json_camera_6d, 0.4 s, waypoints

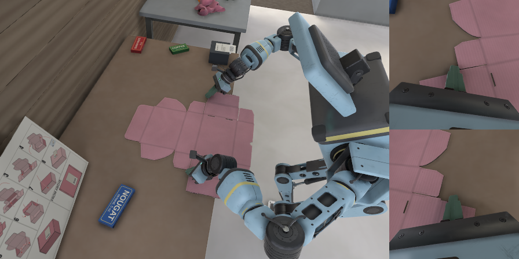R 68 -173 1412, -66 57 48, -19 -75 63, 0. L -21 168 1116, -57 23 79, 55 -61 57, 0. Base. Camera 1762, 6 -64 -77
{"right": {"position": [0.068, -0.173, 1.412], "rotation": [-0.725, -0.324, -0.608, -0.191, -0.753, 0.629], "gripper": 0.000}, "left": {"position": [-0.021, 0.168, 1.116], "rotation": [-0.608, -0.761, -0.224, 0.549, -0.608, 0.574], "gripper": 0.000}, "base": [0.000, 0.000, 0.000]}

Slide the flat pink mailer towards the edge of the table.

{"right": {"position": [0.070, -0.180, 1.374], "rotation": [-0.729, -0.283, -0.624, -0.236, -0.751, 0.616], "gripper": 0.043}, "left": {"position": [-0.030, 0.156, 1.094], "rotation": [-0.593, -0.776, -0.214, 0.587, -0.598, 0.545], "gripper": 0.000}, "base": [0.000, 0.000, 0.000]}
